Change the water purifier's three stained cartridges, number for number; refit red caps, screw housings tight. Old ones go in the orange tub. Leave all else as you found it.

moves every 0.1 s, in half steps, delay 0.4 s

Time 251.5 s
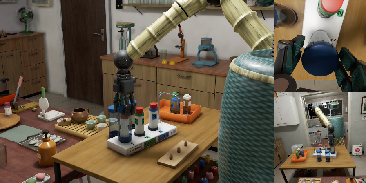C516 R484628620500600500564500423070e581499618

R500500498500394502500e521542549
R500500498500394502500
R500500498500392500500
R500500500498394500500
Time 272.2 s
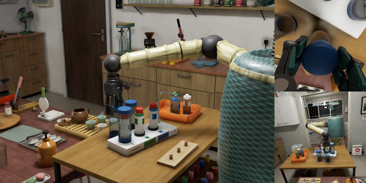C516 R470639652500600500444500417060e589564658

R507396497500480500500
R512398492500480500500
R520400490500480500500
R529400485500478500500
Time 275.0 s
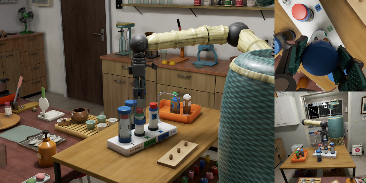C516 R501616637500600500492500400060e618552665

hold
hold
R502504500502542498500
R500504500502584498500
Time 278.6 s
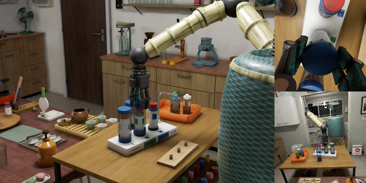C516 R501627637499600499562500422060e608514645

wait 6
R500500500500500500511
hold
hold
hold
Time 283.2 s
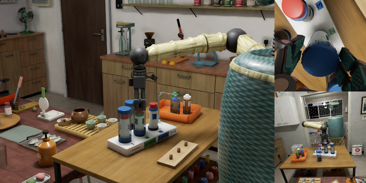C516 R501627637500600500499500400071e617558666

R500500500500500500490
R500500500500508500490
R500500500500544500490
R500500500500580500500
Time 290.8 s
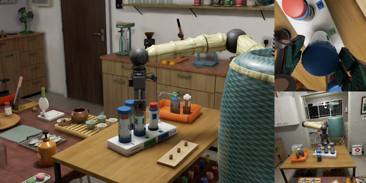C516 R501627637500600500500500400070e617558666

R500500500500532500490
R500500500500572500500
R500500500500594500500
R500500500500602500500
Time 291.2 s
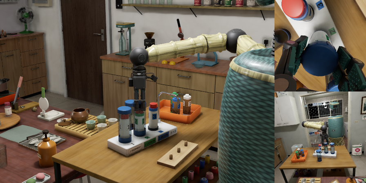C516 R501627637500600500499500400060e617558666

R500500502500604500500e501486496
R500500502502604500500
R502500502502604500500
R502500502500604498500
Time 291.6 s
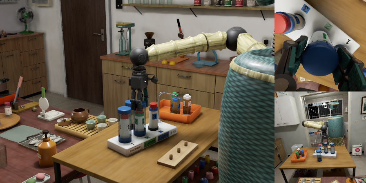C516 R501627637500600500448500415060e617556666

R501500504500604498500e499484496
R503500505500602498500
R503500505500604498500
R504500503500604498500
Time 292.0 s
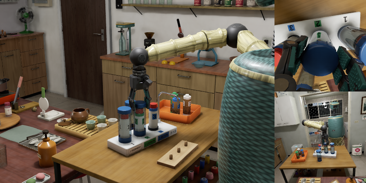C516 R501627636499600500403499476060e617552664

R504500503500604498500
R506500503501604496500e497480493
R506500503501604496500
R506500503500604498500
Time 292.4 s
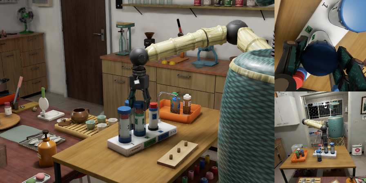C516 R500628636499600500414499551060e616548663

R506500501500604498500
R506500501500604498500
R506500501498602498500
R506500499498604498500
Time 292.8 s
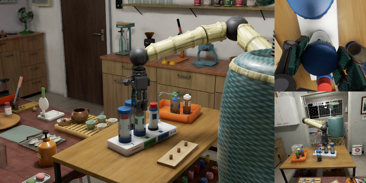C516 R500628637499600500474500597060e615543661

R506500499498604498500
R506500499500604498500e494472487
R506500499500608498500
R506500499500608498500
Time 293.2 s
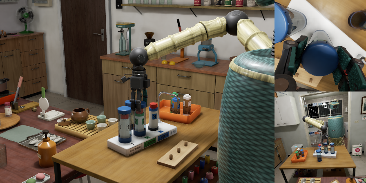C516 R500628637499600500550500587060e614536659

R505500497500608498500
R505500497500608498500
R504500499500608498500
R502500498500608498500
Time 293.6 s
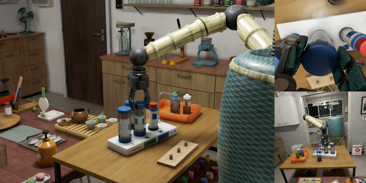C516 R500628637499600500597501525060e613530655

R502500498500608498500
R502500498500576498500
R500500498500532498500
R500500500500506498500
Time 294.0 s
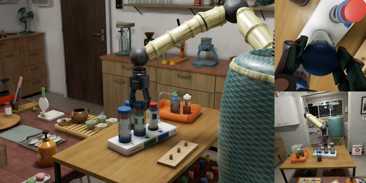C516 R501628637499600500585501447060e610521650

hold
R500500500500500498511
hold
hold
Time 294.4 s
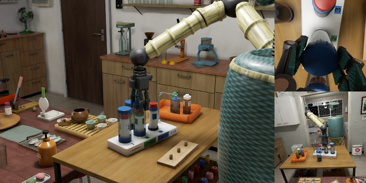C516 R501628637499600500553501415060e608514645

hold
R500498498500498500500
R500498498500466500500
R500500500500424500500
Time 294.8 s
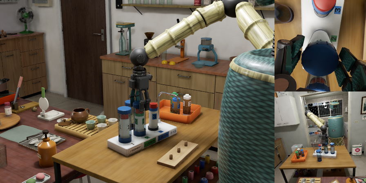C516 R501628637499600500553500415071e607514645

R500502500500400500500e518548534
R500500500500392500500
R500500500500392500500
R500500498500394500500
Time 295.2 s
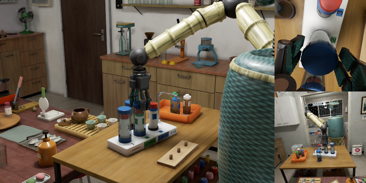C516 R501628637500600500568500426071e608515646

R500500498500392500500
R500500500500392500500
R498500500500394500500
R498500498498398500500
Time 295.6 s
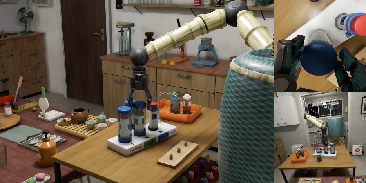C516 R501628637500600500600500498071e611525653

R500500498498400500500
R500500500500398500500
R500500500500396500500
R500500498500398500500e506532513
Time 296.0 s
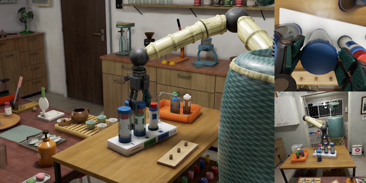C516 R501628637500600500570500571071e613533657

R500500500500398500500
R500500500498398500500
R500500498498398500500
R498500498500398502500
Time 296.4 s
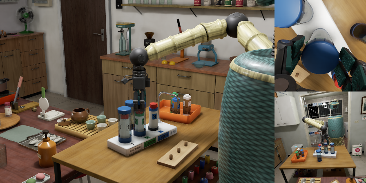C516 R501628637500600500500500600071e615539660

R498500498500398502500
R500498500500398500500
R500500500500398500500e502528509
R500500500500400500500
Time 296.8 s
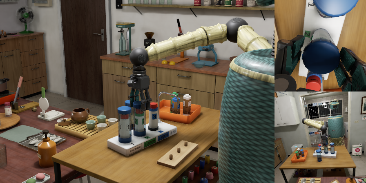C516 R501628637500600500430500572071e616545662

R500502498500398500500
R498500498500396500500
R498498498500396500500
R500498500500398500500
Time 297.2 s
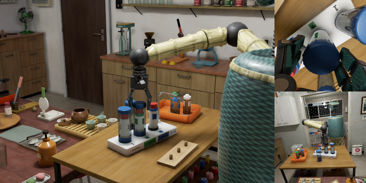C516 R501628637500600500400500503071e617550664

R502500500500398500500e499520504
R500500500500398500500
R498500498500400500500
R500500498500430500500
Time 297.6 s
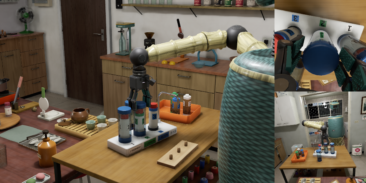C516 R501628637500600500427500431071e617554665

R500500498500470500500
hold
R500500500500500500460
R498500500500502500460
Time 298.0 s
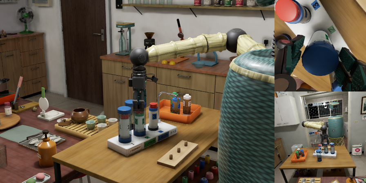C516 R501628637500600500493500400071e617558666

R498498500500502500460
R500498500500500500490
R500498500500502500490
R500500500500530500490
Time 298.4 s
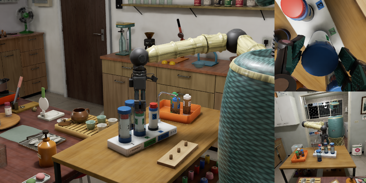C516 R501628637500600500500500400063e617558666

R500500500500570500500e498492498
R500500500500594500500
R500500500500600500500e498488498
R500500502500600500500
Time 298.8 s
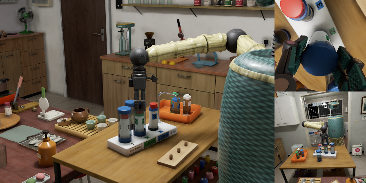C516 R501628637500600500496500400060e617558666

R500500502500600498500
R500500502500602498500
R502500502502602498500e499484496
R501500504502600498500
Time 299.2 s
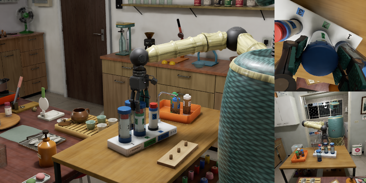C516 R501628637500600500433500426060e617556665

R503500505502602498500
R503500505502604498500
R503500505500606498500
R506500503500606498500
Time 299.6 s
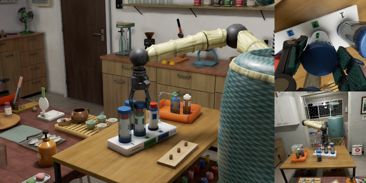C516 R501628636499600500401499483060e617552665

R506500503501604496500e496476491
R506500503501604496500
R506500501501606496500
R508500502501608496500
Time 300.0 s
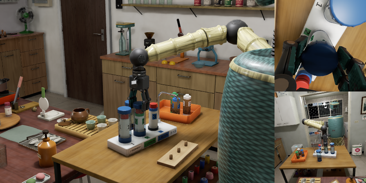C516 R500628636499600500418499557060e616547663

R508500502498604498500e496478491
R508500500498606498500e496478491
R508500500498604498500e494470487
R506500499498604498500e494470487
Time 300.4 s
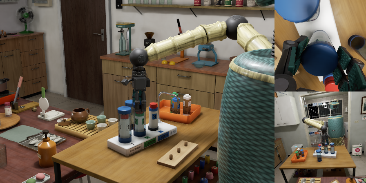C516 R500628637499600500494499600060e615542661

R507500497498604498500
R507500497498606498500
R507500497498606500500
R505500497498606500500
